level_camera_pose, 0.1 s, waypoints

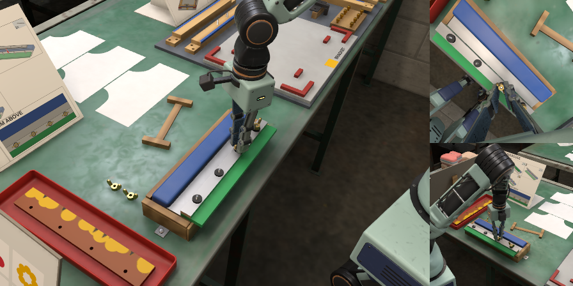R 87 607 624, 0 100 -1, -48 1 88, 14. Base. Camera 1520, 4 70 71, 100 -5 0
R522652406500600499452501588014 B500500500

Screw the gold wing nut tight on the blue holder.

R522652406501600499501501600000
